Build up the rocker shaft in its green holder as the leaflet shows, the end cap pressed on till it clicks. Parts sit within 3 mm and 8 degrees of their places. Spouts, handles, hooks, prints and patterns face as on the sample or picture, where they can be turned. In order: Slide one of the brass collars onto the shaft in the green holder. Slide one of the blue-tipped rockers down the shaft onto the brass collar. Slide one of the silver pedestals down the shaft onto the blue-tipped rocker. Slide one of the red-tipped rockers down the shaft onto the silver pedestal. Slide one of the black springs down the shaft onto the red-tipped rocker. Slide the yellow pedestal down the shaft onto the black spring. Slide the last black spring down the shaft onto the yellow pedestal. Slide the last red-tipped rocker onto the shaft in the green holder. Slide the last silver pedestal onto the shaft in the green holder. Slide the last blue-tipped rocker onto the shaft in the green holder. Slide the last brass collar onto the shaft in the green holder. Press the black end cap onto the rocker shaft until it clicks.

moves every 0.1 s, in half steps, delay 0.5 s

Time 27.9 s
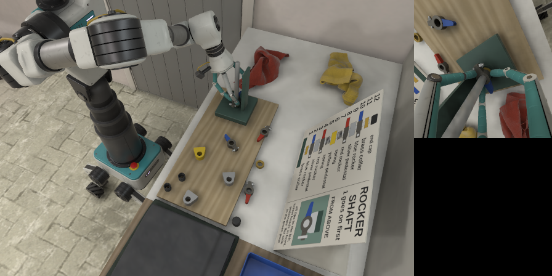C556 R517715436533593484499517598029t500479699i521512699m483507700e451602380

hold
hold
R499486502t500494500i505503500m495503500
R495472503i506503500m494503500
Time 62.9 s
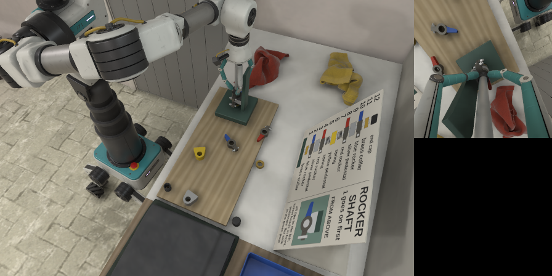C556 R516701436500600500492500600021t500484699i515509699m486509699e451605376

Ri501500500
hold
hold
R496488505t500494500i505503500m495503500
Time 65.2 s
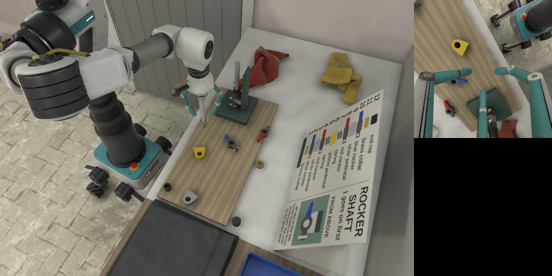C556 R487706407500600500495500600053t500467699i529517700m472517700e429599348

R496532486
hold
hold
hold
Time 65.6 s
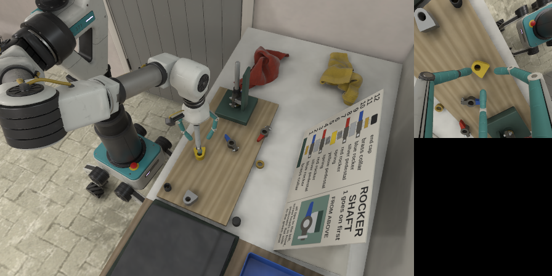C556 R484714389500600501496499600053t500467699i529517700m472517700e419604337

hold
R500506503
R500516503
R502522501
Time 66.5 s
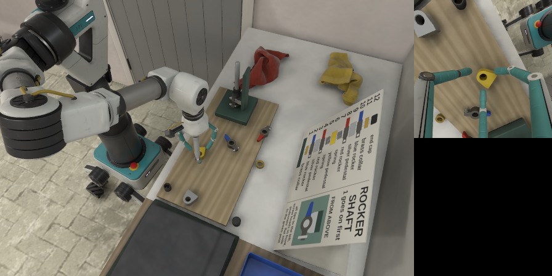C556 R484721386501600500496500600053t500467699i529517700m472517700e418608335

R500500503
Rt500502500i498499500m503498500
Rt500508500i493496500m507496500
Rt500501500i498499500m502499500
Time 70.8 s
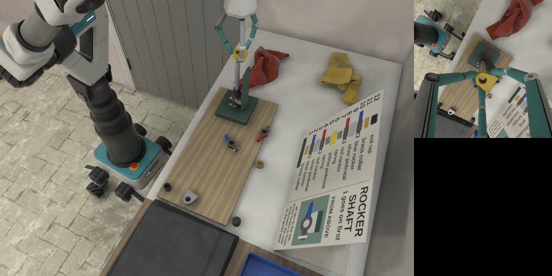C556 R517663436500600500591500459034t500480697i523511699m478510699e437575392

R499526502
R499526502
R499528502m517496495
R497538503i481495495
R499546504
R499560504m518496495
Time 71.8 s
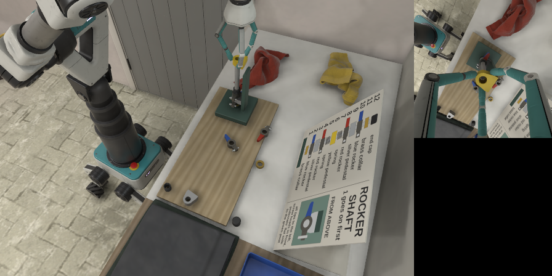C556 R516670436500600500591500459034t500479697i523511699m478510699e439577391

R497584503e530546483
R497568503e527544481
R500548503e520536483
R499528502i481495494e512522492
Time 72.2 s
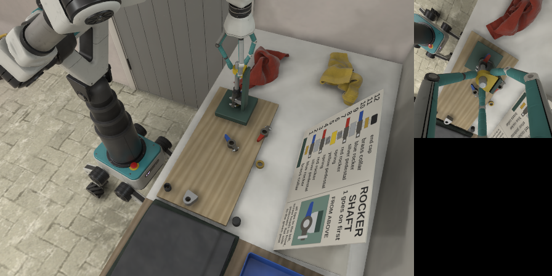C556 R516680436500600500591500458034t500479697i523511699m478510699e441581390

R499514502498500499500t500503499i486496496m514497496e508514496
R499506502t500501500i495499499m505499499
Rt500499500i501500500m499500500
Rt500499500i501501500m499501500
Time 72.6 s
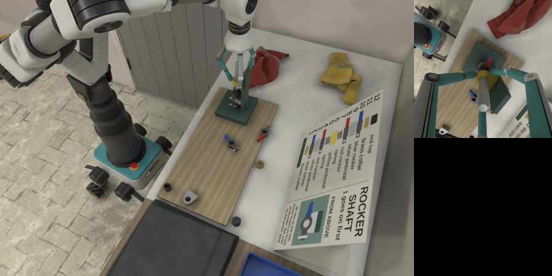C556 R516693436500600500591501459034t500480697i523511699m478510699e445586389

Rt500498500i501501500m499501500
Rt500497500i501501500m499501500
Rt500493501i504503500m495504500
Rt500492501i504504500
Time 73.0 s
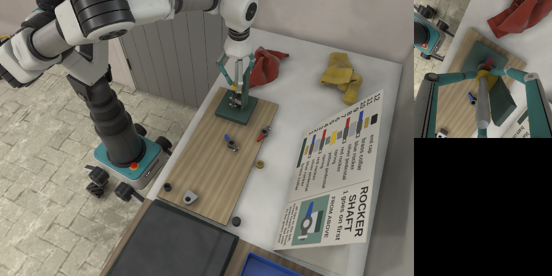C556 R516697436500600500591500459034t500479697i523511699m478510699e446588388

Rt500493501m496504500
Rt500496501
Rt500498501i500501501
Rt500499501m500501501
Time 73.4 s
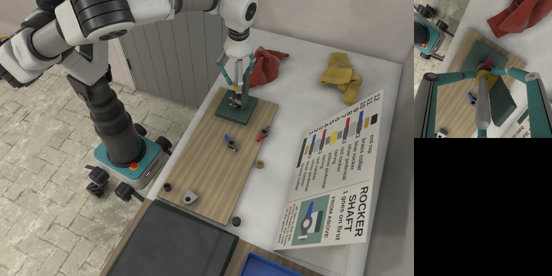C556 R516697436500600500591500458039t500477697i525512699m476511699e446588388

hold
hold
hold
R495490506
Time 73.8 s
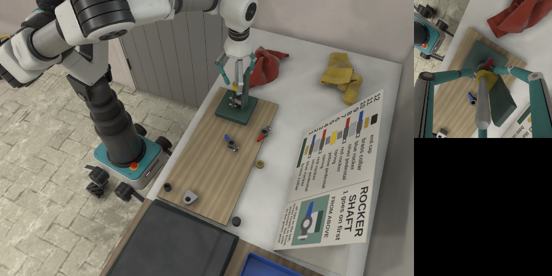C556 R516697436500600500591500458053t500467699i529516699m471516699e446588388

R487480510
R466476519
R443478528
R426486529e470460498
R421494520t500503500i497499500m503498500e467458493
R415502489t500505500i495498500m505497500e459460474
R411510457502498501500t500505500i495497500m505497500e452464452
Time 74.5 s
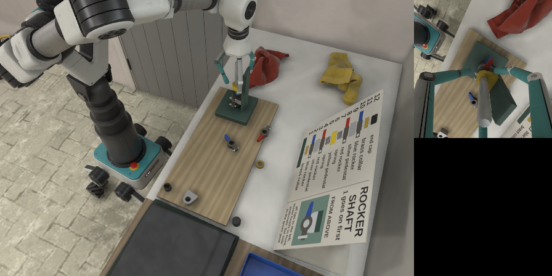C556 R516695436500600500591500458054t500467700i529516700m471517700e446588388

R411516423502494501500t500505500i495497500m505497500
R414520397502492501500t500502499i498499499m502499499
R420520381500492500500t500506499i492496498m508496498e435484406
R425522375499492502500t500502500i498499500m502499500e432490407
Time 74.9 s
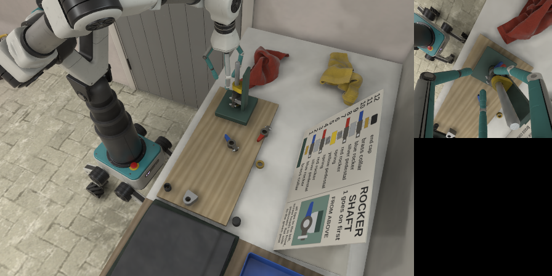C556 R506693440501600500591499459050t500469700i528516700m472516700e441582388

R429522370499492502500t500503499i495497499m505497499e431494408
R432524370t500499501i502501501m498501501e428500408
R434524370499494502500e424506407
R434524370499494502500t500499501e421510410
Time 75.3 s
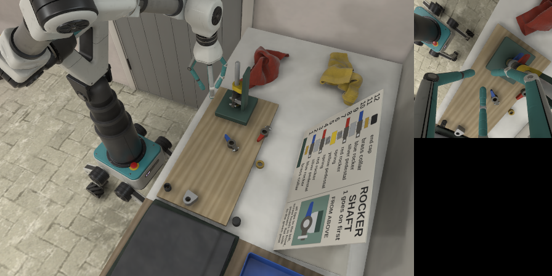C556 R493696428501600500592500461038t500474699i522513699m478513699e433576379

R434524370500492500500e416520407
R436526368500492500500e409546387
R436528368500492500500e400580367
R436532368499492502500e390612354
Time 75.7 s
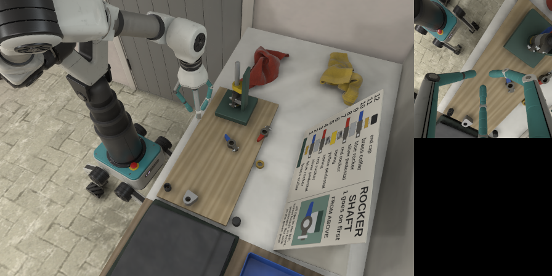C556 R482699408500600500593500464032t500477699i519511699m481511699e422575365

R437536369497492500500e384636358
R439542373497492500500e379646373
R446552390e393646397
R455560407e409636421
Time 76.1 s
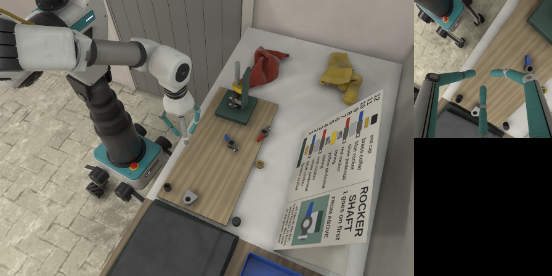C556 R473703388500600501595500468034t500476700i520512699m480512699e410577350

R469558437e443608450
R483548465e464580468
R492530485
hold
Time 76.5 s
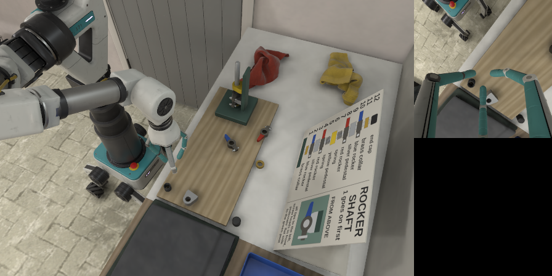C556 R463709368500600501596500472034t500476700i520512700m480512699e393595329

hold
hold
hold
R500508503
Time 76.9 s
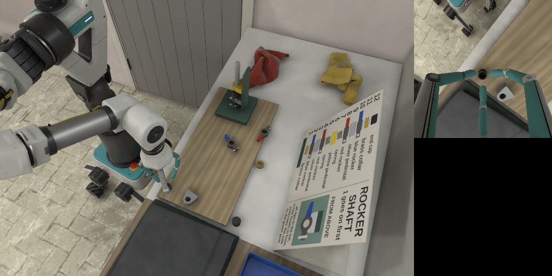C556 R459718358500600500596500473034t500476700i520512700m480512699e382613319

R499516504
R499524504
R499524504
R500520503
R500514503
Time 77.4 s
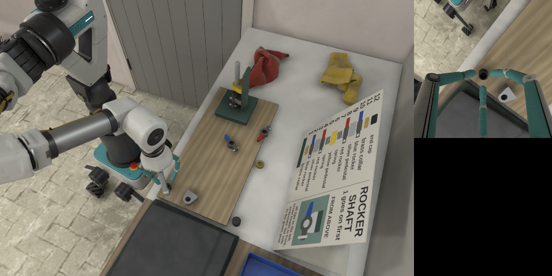C556 R458719357500600500596500473034t500476700i520512700m480512699e381615318

R500508503
hold
R500500503
Rt500503500i498498500m502499500
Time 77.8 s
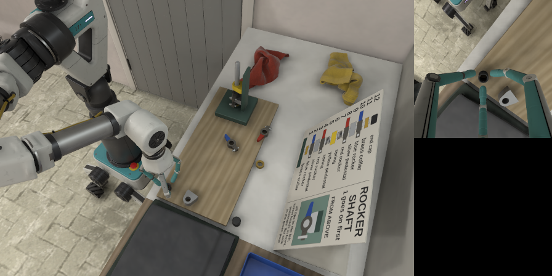C556 R458722358500600500596500473034t500476700i520512700m480512699e382617318

Rt500505500i496497500m504497500
Rt500505500
Rt500505500i495498500m504497500
Rt500505500i496498500m504498500
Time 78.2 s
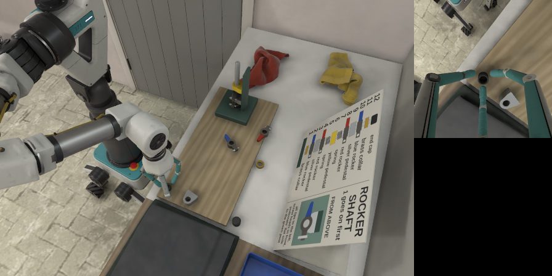C556 R458724358500600500596500473034t500476700i520512700m480512699e383618318

Rt500505500i496498500m504498500
Rt500501500i499499500m501500500
Rt500505498i493496497m506496497
Rt500509496i488493495m512493495
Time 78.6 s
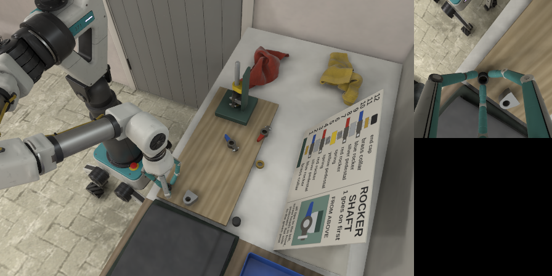C556 R458724358500600500596500473025t500482700i517509699m483509699e383618318

Rt500511496i485492494m514491494
hold
hold
R499484502
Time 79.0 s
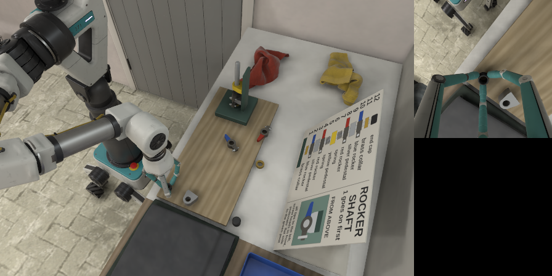C556 R458724358500600500596500473020t500484700i515508700m485509700e383618318

R500466503
R505440512
R515420526e505458512
R533406548500502500500e529444522
R550398571500504500500
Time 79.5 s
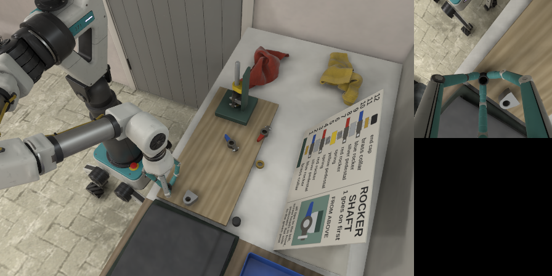C556 R458724358500600500596500473017t500486699i513508699m486508699e383618318

R563400590500506500500
R571404602499508502500
R574410608e596438557
R578414612500508500500e596442562
